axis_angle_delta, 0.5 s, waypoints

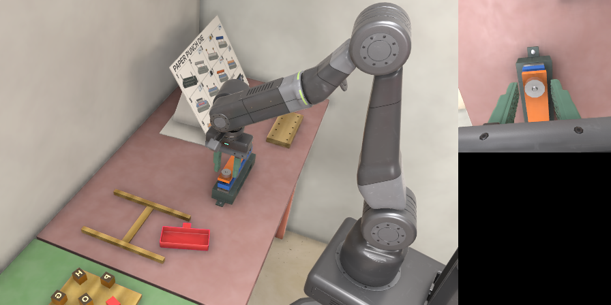R 472 60 110, 0 0 -100, 97 23 0, 41. Base. Camera 18 801 908, 40 -65 -65, -82 -57 7

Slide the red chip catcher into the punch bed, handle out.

position: 0.3 3.3 1.3; rotation: -0.04 -0.02 1.00 44.1; gripper: 3.8
base: 0.0 0.0 0.0
